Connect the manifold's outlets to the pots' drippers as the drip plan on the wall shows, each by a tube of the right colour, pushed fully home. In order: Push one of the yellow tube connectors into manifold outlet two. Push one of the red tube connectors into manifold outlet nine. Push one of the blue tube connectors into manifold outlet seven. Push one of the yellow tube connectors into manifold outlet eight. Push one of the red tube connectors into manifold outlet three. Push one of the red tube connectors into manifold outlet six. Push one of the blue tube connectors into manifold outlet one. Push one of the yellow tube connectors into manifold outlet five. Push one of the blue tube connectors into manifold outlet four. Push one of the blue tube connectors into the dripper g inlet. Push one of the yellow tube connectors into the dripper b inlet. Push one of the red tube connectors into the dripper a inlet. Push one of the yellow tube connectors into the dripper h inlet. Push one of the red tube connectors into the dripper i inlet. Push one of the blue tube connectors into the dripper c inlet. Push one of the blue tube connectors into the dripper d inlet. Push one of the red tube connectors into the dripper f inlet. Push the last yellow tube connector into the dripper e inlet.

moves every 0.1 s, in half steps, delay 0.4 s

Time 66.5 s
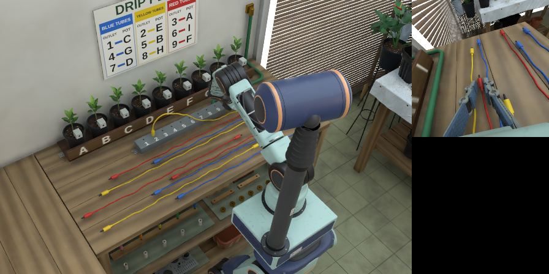C548 R558869628558570541558500418019e526754541

R500510500500500502490
R502510498498500502486
hold
R502510498498500500500
hold
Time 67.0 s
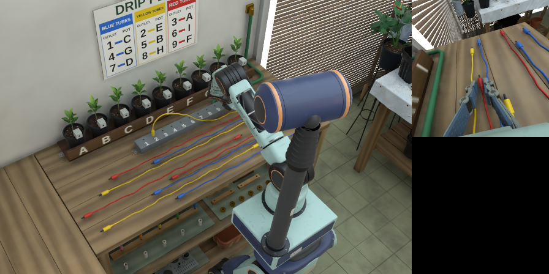C548 R558869628558570541558500418014e526755541

hold
hold
hold
hold
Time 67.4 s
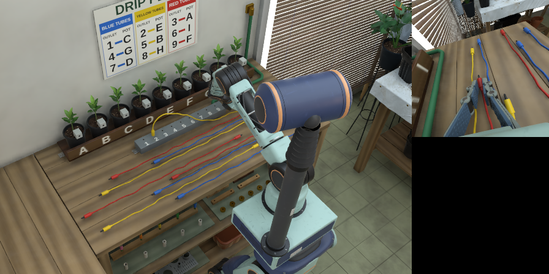C548 R558869628558570541558500418013e526755541

hold
R502502498
R500492496
R493472493500500500500
R481452488
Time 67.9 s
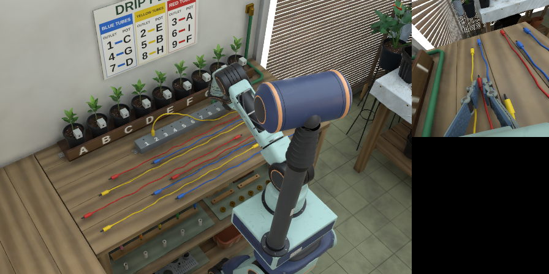C548 R558869628558570541558500418012e526755541

R466446477500500502500
R457454468497502506500
R459462472491504513500
R470468477488506521500
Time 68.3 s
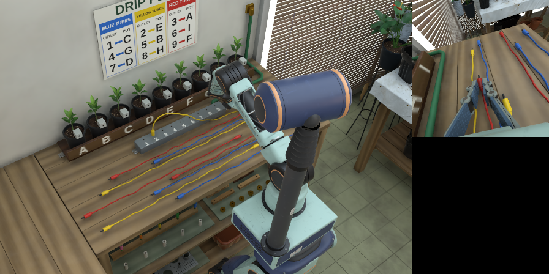C548 R556863627557571541558501419012e526750538

R481470486485508530500
R485472493483508534500
R482474500483506536500
R478476500483506536500
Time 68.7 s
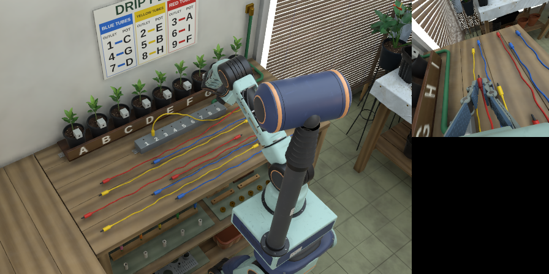C548 R549855621553576538557502418012e528742534

R474480501483506536500
R470480503483508536500
R470480503483508536500
R470480503483506536500
